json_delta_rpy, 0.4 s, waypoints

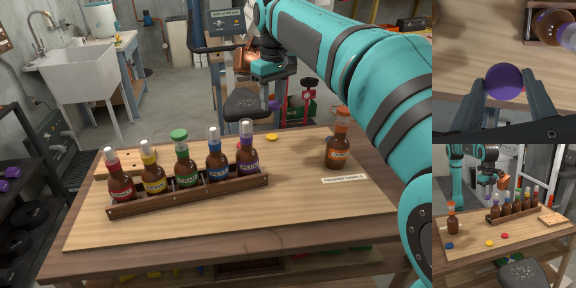R 641 180 226, 1 0 -100, -59 81 -1, 41. Camera -32 201 553, 81 18 -56, 15 -98 -8

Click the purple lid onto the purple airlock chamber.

{"arm": {"position": {"x": -65.1, "y": 62.2, "z": 40.2}, "rotation": {"roll": 0.0, "pitch": 0.5, "yaw": 2.0}, "grip": 0.28}}
